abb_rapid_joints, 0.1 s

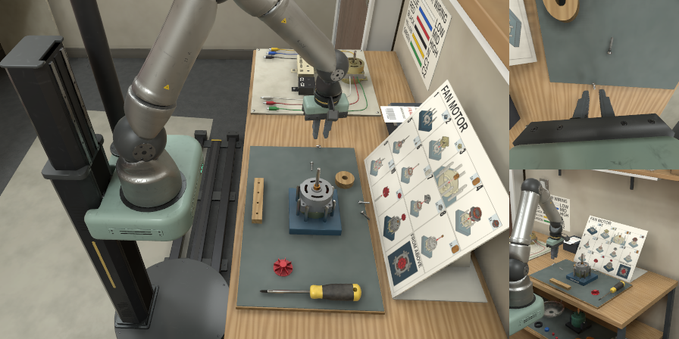R joints -23 26 -1 112 9 42 96, 469 197 63, -2 10 -99, -99 -16 1, 18. Torso joints 470. Base. Camera 342 -717 802, -5 72 -69, 100 5 -2
MoveAbsJ [-22.8,25.6,-0.9,112.3,9.2,41.7,95.7], vmax, fine, tool0;
g_MoveTo 18.2;
Set_torso [469.7];
Set_base [0.0,0.0,0.0];

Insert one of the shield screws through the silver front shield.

MoveAbsJ [-22.7,26.4,-0.8,112.9,9.5,39.9,95.2], vmax, fine, tool0;
Set_base [0.0,0.1,0.0];
